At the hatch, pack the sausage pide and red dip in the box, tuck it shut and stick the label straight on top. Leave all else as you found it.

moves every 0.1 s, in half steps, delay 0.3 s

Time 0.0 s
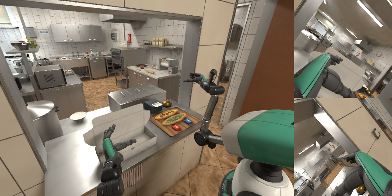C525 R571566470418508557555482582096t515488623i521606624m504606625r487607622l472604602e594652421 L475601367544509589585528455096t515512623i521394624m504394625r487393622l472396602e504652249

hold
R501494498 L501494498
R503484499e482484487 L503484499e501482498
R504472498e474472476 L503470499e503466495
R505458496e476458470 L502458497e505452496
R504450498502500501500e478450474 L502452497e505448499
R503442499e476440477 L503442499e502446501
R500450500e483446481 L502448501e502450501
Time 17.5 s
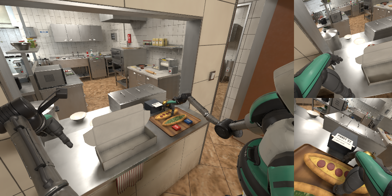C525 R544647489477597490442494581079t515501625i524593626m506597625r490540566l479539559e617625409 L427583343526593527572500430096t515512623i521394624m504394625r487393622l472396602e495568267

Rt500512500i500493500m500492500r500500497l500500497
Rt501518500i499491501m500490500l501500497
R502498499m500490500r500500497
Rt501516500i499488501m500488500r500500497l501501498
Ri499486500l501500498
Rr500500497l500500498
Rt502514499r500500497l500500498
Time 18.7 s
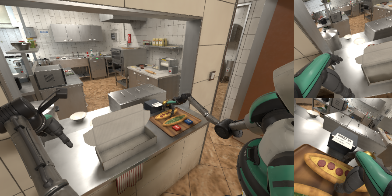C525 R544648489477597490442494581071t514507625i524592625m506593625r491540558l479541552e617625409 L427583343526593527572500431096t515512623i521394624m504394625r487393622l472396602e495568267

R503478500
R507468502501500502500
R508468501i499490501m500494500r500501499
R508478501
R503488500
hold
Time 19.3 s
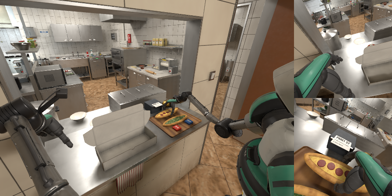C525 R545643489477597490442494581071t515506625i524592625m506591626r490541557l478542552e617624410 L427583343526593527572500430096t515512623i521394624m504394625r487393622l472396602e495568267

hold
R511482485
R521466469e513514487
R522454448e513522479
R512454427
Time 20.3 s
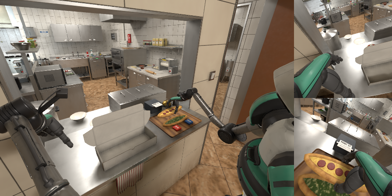C525 R546630469477597491443494582071t515506625i524592626m506591626r490542556l478542551e620631402 L428583343526593527572500430096t515512623i521394624m504394625r487393622l472396602e495568267

R460468383500504500500
R455468384499504498500e480504485
R448472384497504500500e475496495
R436480392497506500500e471488506
R424488399498506501500e460482508
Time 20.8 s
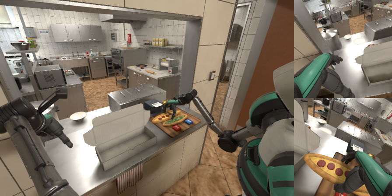C525 R534622436477597492447494585071t515506625i524592626m506591626r490542556l478542551e615635394 L427583343526593527572500430096t515512623i521394624m504394625r487393622l472396602e495568267

R413496411500508500500e450474515 L500500500
R405504417499508498500e443464522
R403508427499508498500e439454527
R402510436498508501500e438448525
R402512444498508501500e436442520
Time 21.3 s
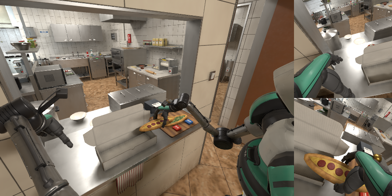C525 R515620414477597493453495588071t515506625i524592626m506591626r490542556l478542551e604629397 L427583343526593527572500431096t515512623i521394624m504394625r487393622l472396602e495568267

R403512448498508501500e432438509
R402512454498508501500e431436498
R403514456498506501500e430444475
R409512459500506503500e432456455
R418510461500506503500e439454455
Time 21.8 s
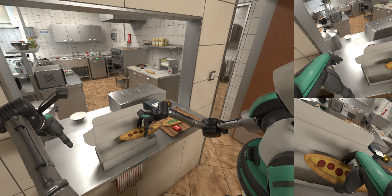C525 R489624400477597495460495591071t515506625i524592626m506591626r490542556l478542551e586614400 L427583343526593527572500431096t515512623i521394624m504394625r487393622l472396602e495568267

R436508470e453456469
R456502482500502503500e468460483
R480500491e484478493
R495498497
R500498500498500501500
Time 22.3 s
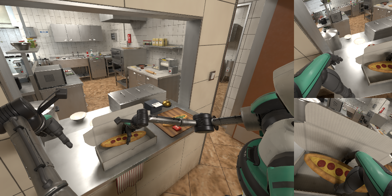C525 R470627391476597496464495593071t515506625i524592626m506591626r490542556l478542551e572602391 L427583343526593527572500431096t515512623i521394624m504394625r487393622l472396602e495568267

hold
hold
hold
hold
R498514501500502500500e500496503
R497532505500504500500e498494504
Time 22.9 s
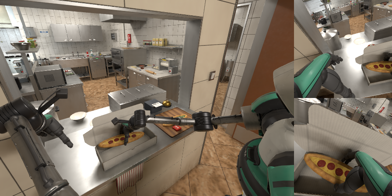C525 R469627391476597496464495593071t515506625i524592626m506591626r490542556l478542551e572601391 L427583343526593527572500431096t515512623i521394624m504394625r487393622l472396602e495568267

R498544507500504500500e499496506
R498546504e501496507
R498546504500502500500e502496506
R500544503e501496504
R501538502e501502502
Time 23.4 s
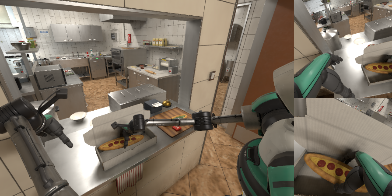C525 R468637392476597496466495594071t515506625i524592626m506591626r490542556l478542551e572600392 L427583343526593527572500430096t515512623i521394624m504394625r487393622l472396602e495568267

R501530502e502506499
R501526502e502506499
R500522500
R500512500
hold
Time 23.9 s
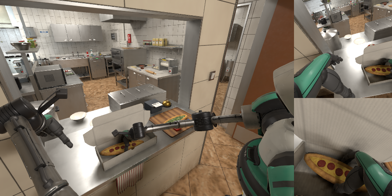C525 R468646393476597496467495594071t515506625i524592626m506591626r490542556l478542551e572600392 L427583343526593527572500431096t515512623i521394624m504394625r487393622l472396602e495568267

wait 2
R500502500t501508500i500495500m500497499
Rt500501500i500500501m500500501
Rt500499500i500501500m500501500
Rt500499500i500501500m500502500
Rt500499500i500501500
Rt500499500m500501500
hold
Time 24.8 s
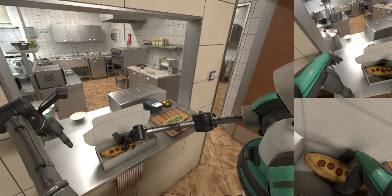C525 R468648393476597496467495594077t515503624i524595626m506594625r490542556l478542551e572601391 L427583343526593527572500430096t515512623i521394624m504394625r487393622l472396602e495568267

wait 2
R500478500m500499500 L506500498500498500500
R500456500e497480513 L512500498500496500500
R502440499 L517502496500496500500
R506434498t500498500i500499500r500499502l500499502 L520502493500494500500
R516424494500502500500i500498500r500499506l500499503 L525502492500494500500
R532420497500506500500r500499506 L529502491500492500500
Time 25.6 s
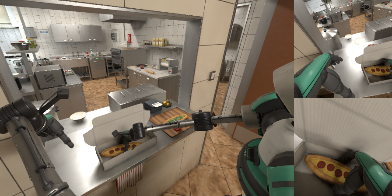C525 R468640392475597496466495594077t515503624i524595626m506594626r490542556l478542551e572598393 L429583343525593527573500432096t515512623i521394624m504394625r487393622l472396602e496569263

R561442520498516504500r500499503l501499505 L534504490500492500500
R588472547497524505500r500500502e554518565 L536504491502492499500
R603494565497530505500r500500502l501499504e567524569 L540504492502490499500
R606500568495532504500r500500502e571524563 L540502492500490500500
R604504569495532504500r500500502e574524555 L539504491500490500500e512498461
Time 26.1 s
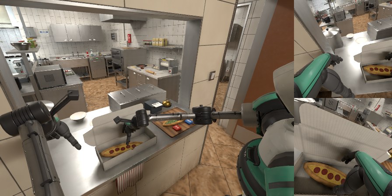C525 R477625394473596498474495596078t515501624i524593626m506594626r490540562l479540556e578597403 L436584341523593529577500437096t515512623i521394624m504394625r487393622l472396602e497572253

R601506572498532504500r500500502l500500501e576524548 L538506489499490498500
R598506574499534506500e577518543 L538502489499490498500
R597512576499534506500e578518537 L538506489499490498500
R595514577499534506500e579514533 L539504491500492500500
R592516577498532504500e580510530 L539504491500492500500
